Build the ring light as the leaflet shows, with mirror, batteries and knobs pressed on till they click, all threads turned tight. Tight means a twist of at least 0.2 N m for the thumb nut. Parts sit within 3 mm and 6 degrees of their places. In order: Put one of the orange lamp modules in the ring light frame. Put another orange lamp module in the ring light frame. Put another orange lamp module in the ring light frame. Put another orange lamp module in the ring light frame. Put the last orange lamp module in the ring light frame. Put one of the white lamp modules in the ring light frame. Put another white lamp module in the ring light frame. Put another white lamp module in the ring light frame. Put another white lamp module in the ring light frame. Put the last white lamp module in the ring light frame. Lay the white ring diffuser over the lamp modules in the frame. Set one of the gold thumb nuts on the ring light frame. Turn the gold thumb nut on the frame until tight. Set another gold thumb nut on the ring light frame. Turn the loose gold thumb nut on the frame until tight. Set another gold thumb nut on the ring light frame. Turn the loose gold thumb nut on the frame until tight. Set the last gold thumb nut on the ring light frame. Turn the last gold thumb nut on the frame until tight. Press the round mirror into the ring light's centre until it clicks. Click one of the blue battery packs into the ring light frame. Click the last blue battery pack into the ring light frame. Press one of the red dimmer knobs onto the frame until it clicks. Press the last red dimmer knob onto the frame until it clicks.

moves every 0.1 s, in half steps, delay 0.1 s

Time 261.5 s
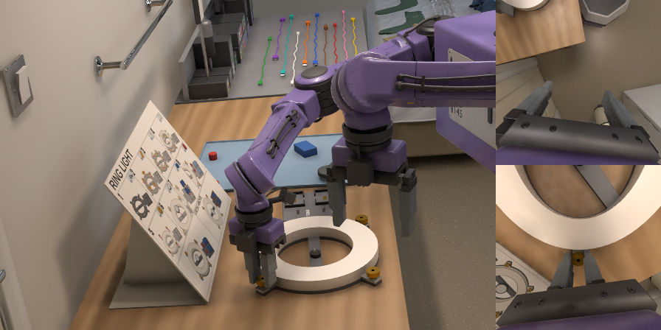C525 R479713576500600500578500437023e516648650 L523652508500600500587500451094e605602491

R501504502500582500508
R500500500
R499486498500504500500
R501474497500476500500
R501474497500434500500e500500500
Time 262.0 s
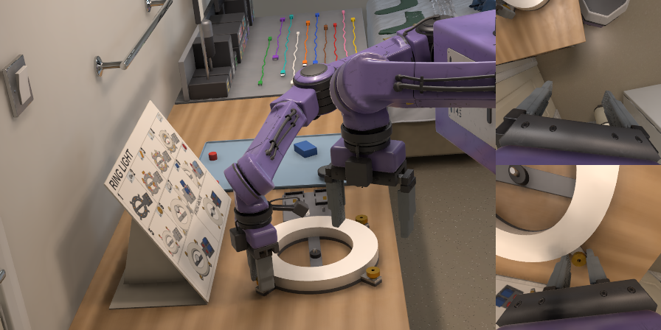C525 R478714576500600500536500407031e516647650 L523652508500600500587500451094e605601490

R500486500500398500478e501510502
R500498500500372500500e503520501
R498500501500364500500
R500500500500360500500
R501500502500368500500e502516499
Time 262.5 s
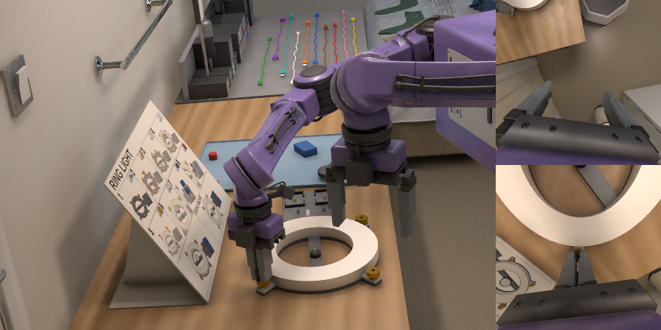C525 R478711575500600500592500461009e516649650 L523652508500600500587500451094e605601490

R500506500500406500500
R500514500500458500500
R500514500500530500500
R500512500500586500500e500496500
R500512500500624500500e498492501
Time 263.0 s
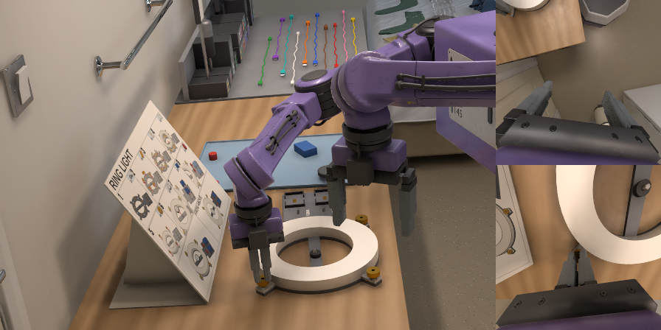C525 R478711575500600500600500506009e517650650 L524651508500600500587500451094e605601491

R500512500500638500500e498492501
R500512500500642500500e497490499
R500512500499642498500e497486499
R500512500499642498500e497486499
R500512500499642498500e498488501
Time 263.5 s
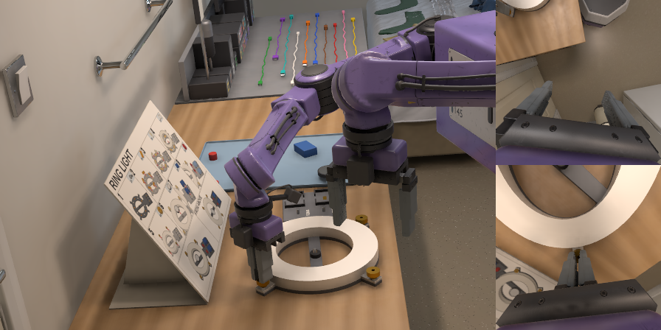C525 R478711576499600500563500422009e516647650 L524652508500600500587500451094e605602490

R500512500500644500500e499490496
R500512500500644500500e499488496
R500510500500642500500e499484496
R499510498500634500500e500484494
R499504498500596500500e499490498
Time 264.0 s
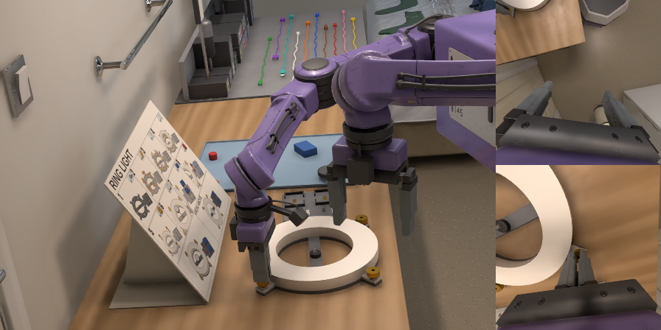C525 R479711576500600500466500406009e516644650 L524651508500600500587500451094e605601490

R499498498500546500500
R499496498500476500500
R500496500500422500500
R500498500500388500500e501514504
R501500502500374500500
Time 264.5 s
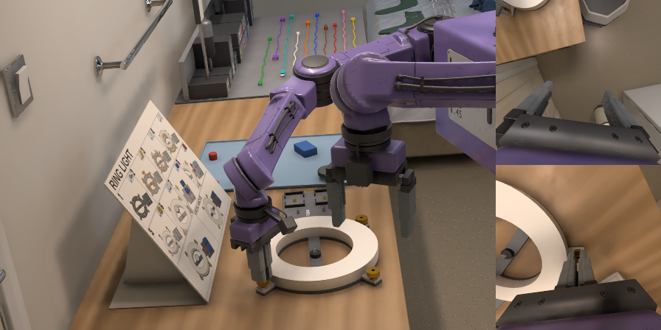C525 R478711575500600500446500416009e516642649 L523652508500600500587500451094e605602491

R500500500499372498500e503524503
R498500501500370500500
R500502500500370500500
R501500502500370500500e501514504
R501500502500370500500
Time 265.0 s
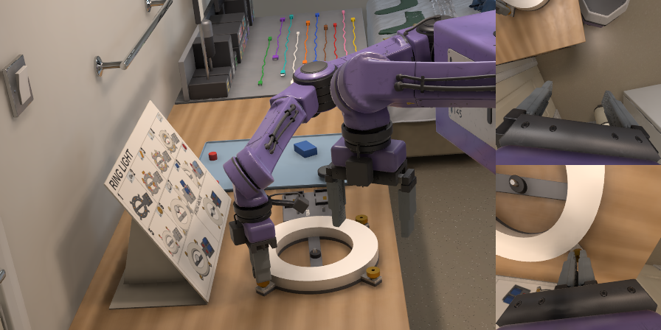C525 R478711575500600500537500407009e516646650 L523652508500600500587500451094e605601491

R500500500500370500500e504524501
R498500501500370500500
R500500500500370500500
R500500500500370500500e504516501
R502500499500370500500
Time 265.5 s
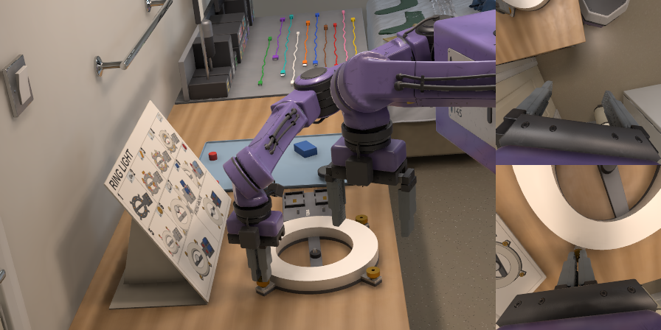C525 R478711576500600500597500477009e516649650 L523652508500600500587500451094e605601490

R500502500500370500500
R500500500500372500500e504516501
R500500500500372500500
R500500500500370500500
R500500500498370501500e503514501
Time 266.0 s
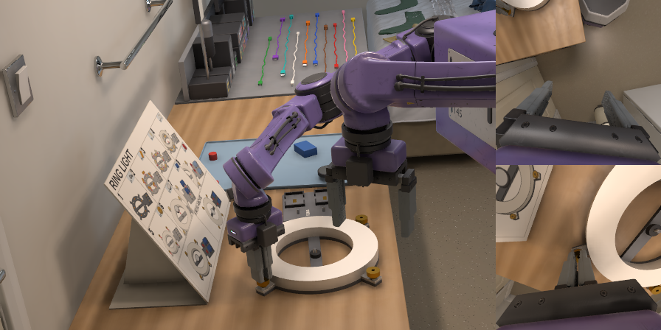C525 R478711575500600500575500566009e517653650 L523652508500600500587500451094e605602490

R500500500498370501500
R501500502500370500500e504516501
R500500500500370500500
R500500500500370500500e505514496
R500500500500370500500
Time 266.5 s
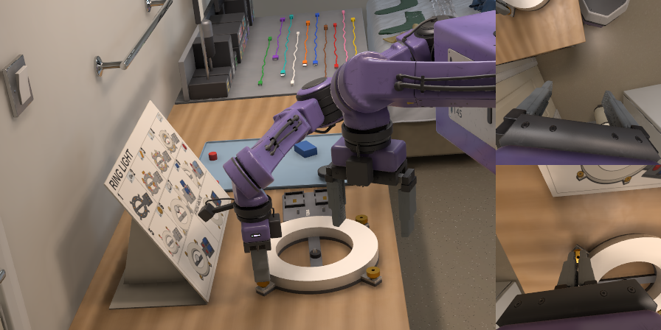C525 R478711576500600500489500599009e518655650 L523652508500600500587500451094e605602491

R500500500500370500500e505512496
R500500500500378500500
R500500500498414501500
R501500502498454501500
R501500502
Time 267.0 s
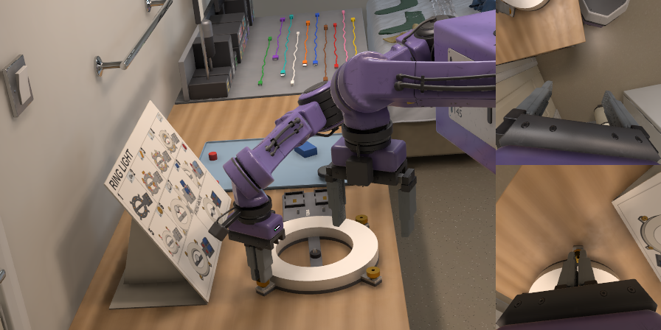C525 R478711575500600500415500553009e518657649 L523652508500600500587500451094e605601490

hold
hold
R500508500
R500512500502508499500
R500512500502542499500e504506494
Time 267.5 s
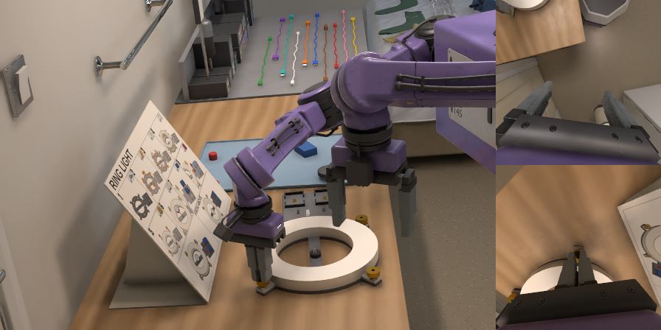C525 R478711576500600500412500548009e518657650 L523652508500600500587500451094e605601490

R500512500500584500500e501506497
R500512500500616500500e501504502
R500512500500628500500e497494503
R500514500499632498500e496494501
R500514500499632498500e496494501
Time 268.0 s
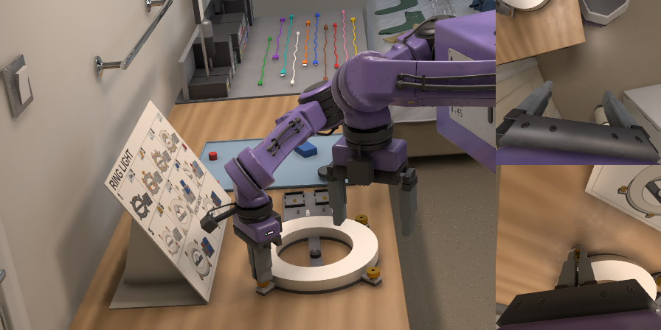C525 R478711576500600500469500595009e518656650 L524651508500600500587500451094e605601490

R500512500500632500500e498498501
R500512500500632500500e496494501
R500512500500632500500e496492501
R498512501499632498500e496490501
R497512499499632498500e499496498
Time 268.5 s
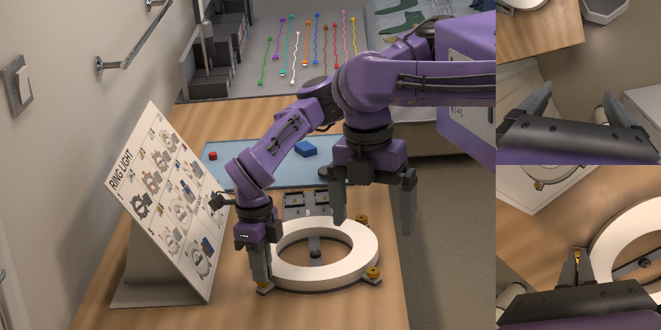C525 R479711576499600500552500585009e517654650 L524651508500600500587500451094e605601490

R498512501500632500500e497494499
R498512501500632500500e498496501
R498512501500632500500e496490501
R498512501500632500500e498492501
R498512501500632500500e497492499
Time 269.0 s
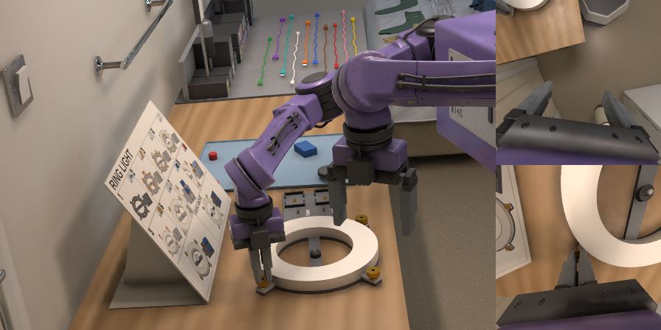C525 R479711575500600500600500507009e517652650 L524652508500600500587500451094e605601490

R498512501500632500500e497492499
R498512501500632500500e497490499
R498512501500632500500e498490501
R498512501500632500500e499488503
R498512501500632500500e498486501
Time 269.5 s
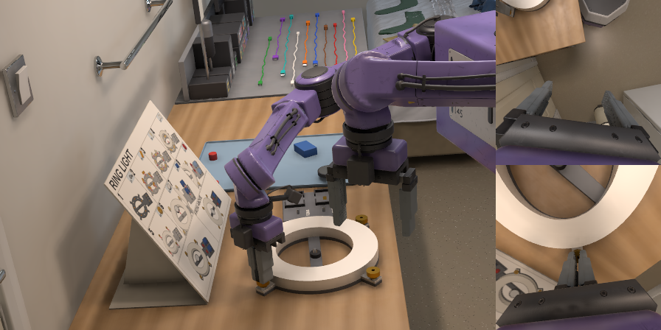C525 R479711575500600500562500422009e516649650 L524651508500600500587500451094e605602491

R498512501500632500500e499490496
R498512501500632500500e499490498
R498512501500632500500e499490498
R498512501500632500500e499488496
R498510501500624500500e499486496
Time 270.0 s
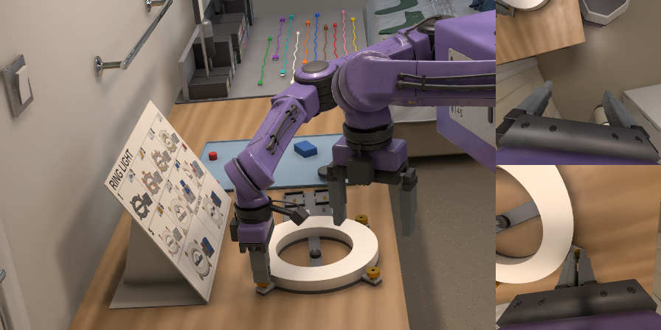C525 R478711575500600500472500404009e516646650 L524651508500600500587500451094e605601490

R500504500500588500500e498490501
R500498500500540500500
R500496500500474500500
R500496500500422500500
R501498502500388500500e501512504
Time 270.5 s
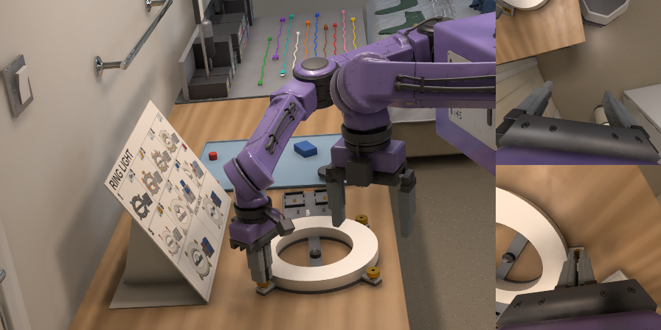C525 R478711575500600500446500416009e516643650 L523652508500600500587500451094e605602491

R501500502500374500500
R501502502500370500500e502522506
R498502501500370500500
R500500500500370500500e503520501
R500498500500370500500
